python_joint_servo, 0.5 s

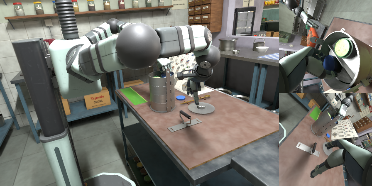R joints 140 72 41 106 51 -34 -116, 442 -309 976, 1 1 -100, 37 93 1, 81, tips 13 -10 103, 20 89 104, 5 90 105, -8 34 55. L joints 115 29 66 104 34 -9 -97, 503 6 981, 27 2 -96, -9 100 0, 35, tips 13 -5 105, 13 -68 105, 5 -37 58, -8 -34 51. Torso joints 719. Base. Camera 32 -829 1268, 32 87 -37, 92 -37 -9
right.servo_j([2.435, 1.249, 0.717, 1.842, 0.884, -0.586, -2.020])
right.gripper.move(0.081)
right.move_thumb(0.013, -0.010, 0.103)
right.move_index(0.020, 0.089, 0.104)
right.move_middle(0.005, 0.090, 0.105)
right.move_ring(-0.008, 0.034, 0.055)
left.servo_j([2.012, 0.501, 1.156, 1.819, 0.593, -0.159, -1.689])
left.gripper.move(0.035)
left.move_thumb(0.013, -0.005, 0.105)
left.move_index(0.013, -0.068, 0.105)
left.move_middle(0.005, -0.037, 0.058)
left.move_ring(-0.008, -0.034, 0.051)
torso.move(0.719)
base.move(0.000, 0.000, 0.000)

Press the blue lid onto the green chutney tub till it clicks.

right.servo_j([2.436, 1.250, 0.717, 1.843, 0.885, -0.586, -2.021])
right.move_thumb(0.013, -0.011, 0.103)
left.servo_j([2.041, 0.501, 1.165, 1.817, 0.607, -0.185, -1.673])
left.gripper.move(0.020)
left.move_thumb(0.014, -0.024, 0.104)
left.move_index(0.015, -0.050, 0.103)
left.move_middle(0.005, -0.037, 0.054)
left.move_ring(-0.008, -0.034, 0.049)
